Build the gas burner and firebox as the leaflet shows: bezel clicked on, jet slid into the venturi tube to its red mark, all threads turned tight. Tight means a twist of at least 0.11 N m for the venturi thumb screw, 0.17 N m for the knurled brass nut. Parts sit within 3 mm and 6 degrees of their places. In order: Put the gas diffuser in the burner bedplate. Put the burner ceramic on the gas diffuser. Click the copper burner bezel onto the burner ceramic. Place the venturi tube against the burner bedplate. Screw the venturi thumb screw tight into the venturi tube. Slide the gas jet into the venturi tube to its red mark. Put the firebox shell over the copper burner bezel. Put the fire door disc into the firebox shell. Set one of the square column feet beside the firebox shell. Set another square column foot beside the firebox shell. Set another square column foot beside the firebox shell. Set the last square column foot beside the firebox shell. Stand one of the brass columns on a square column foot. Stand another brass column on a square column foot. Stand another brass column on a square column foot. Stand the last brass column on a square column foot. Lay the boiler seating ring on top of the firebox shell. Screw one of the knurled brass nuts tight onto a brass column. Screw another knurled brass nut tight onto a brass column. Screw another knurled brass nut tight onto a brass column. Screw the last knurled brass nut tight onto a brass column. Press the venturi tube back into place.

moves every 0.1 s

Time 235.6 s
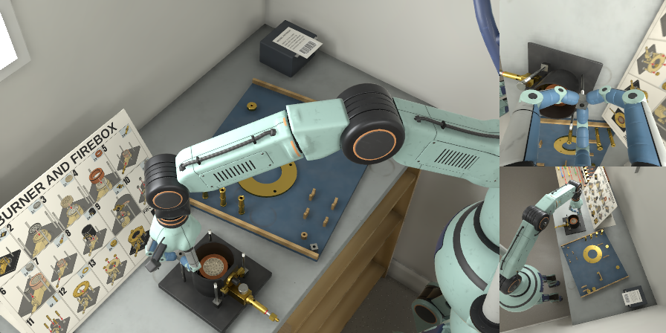C551 R465776415502600501439500579013t500485632i513507632m487507632e546690426

R500506500
R500505500
R500505500
R500506500
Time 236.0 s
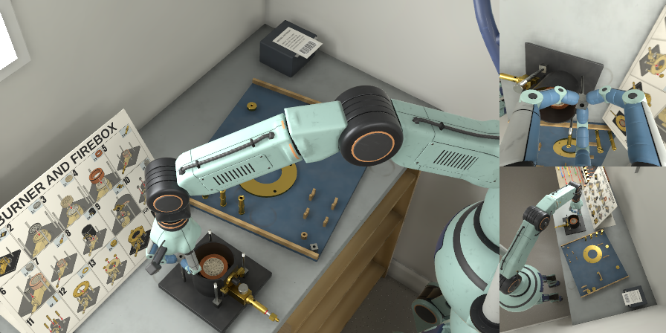C551 R465779415502600501439500579013t500485632i513507632m487507632e546691426

R500506500
R500505500
R500505500
R500499500
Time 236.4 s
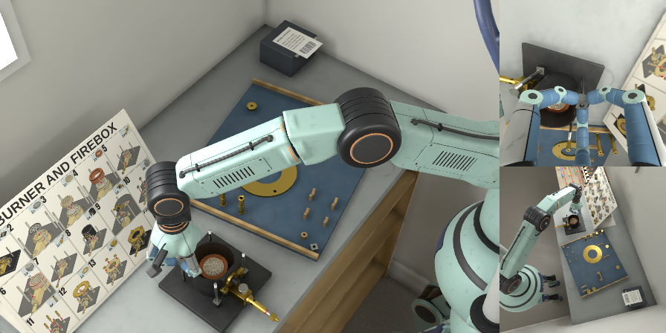C551 R465782415502600501439500579013t500485632i513507632m487507632e545692426

hold
hold
hold
hold
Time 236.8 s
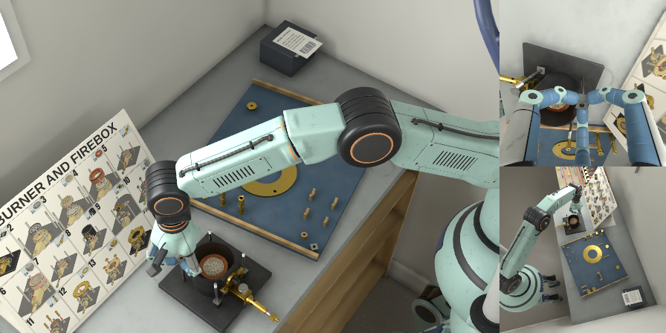C551 R465781415502600501439500579013t500485632i513507632m487507632e546692426

hold
R501500501
R502501501
hold
